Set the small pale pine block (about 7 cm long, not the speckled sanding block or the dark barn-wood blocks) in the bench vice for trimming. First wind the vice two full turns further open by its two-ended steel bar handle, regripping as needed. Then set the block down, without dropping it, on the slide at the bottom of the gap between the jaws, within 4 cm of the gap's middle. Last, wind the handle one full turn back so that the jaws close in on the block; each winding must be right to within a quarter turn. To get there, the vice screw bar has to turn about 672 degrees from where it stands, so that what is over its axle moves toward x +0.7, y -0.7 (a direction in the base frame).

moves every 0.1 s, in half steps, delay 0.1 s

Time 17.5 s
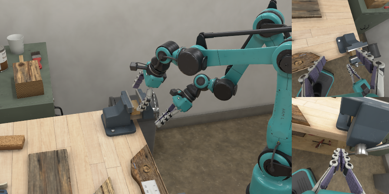C531 R519754617429568482476500597019e617634601 L495703585459587529485463592099e606623506

R586452518500500500540
R590432522500500500530 L502496500
R586420522
R570424521
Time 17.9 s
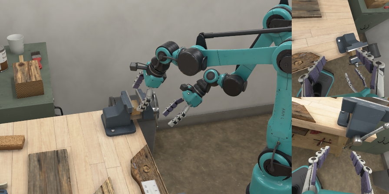C531 R531748620429568482476500597080e626630599 L495703585459587529485463592099e606623506

R552438515
R532460509
R516478504
hold
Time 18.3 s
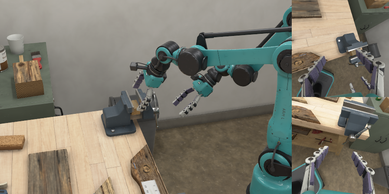C531 R541738623429568482476500597079e641624591 L495703585459587529485463591099e606623507

R504494500
hold
hold
hold
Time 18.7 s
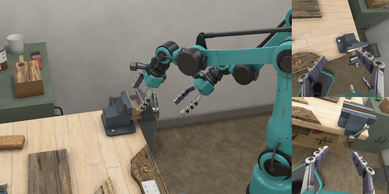C531 R541737623429568482476500597079e641624591 L495703585459587528485463592099e606623507

hold
hold
hold
hold
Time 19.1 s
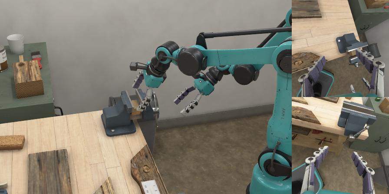C531 R541737623429568482476500597079e641624591 L495703585459587528485463592099e606623507

hold
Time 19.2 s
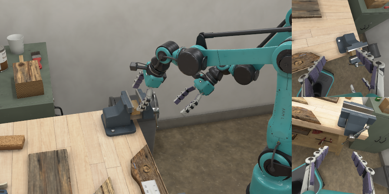C531 R541737623429568482476500597079e641624591 L495703585459587528485463592099e606623507

hold
hold
hold
hold
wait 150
done
